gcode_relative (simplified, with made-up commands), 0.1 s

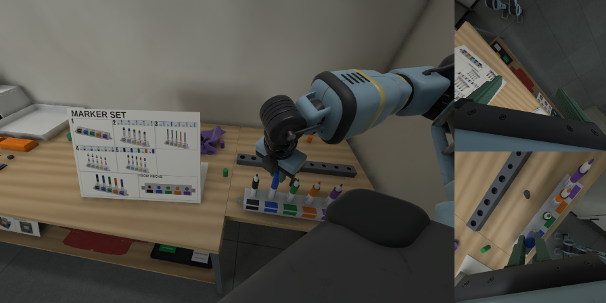R 377 -325 150, 5 -26 -97, -98 -18 0, 19. L 464 374 490, 0 0 -100, 0 100 0, 110. Base. Head -31 42. Camera 183 -43 522, 63 -38 -67, -51 -86 0

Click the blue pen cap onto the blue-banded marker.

T1 G91 G1 X0.5 Y0.8 Z-6.2 A0.0 B0.0 C0.0 S0.0
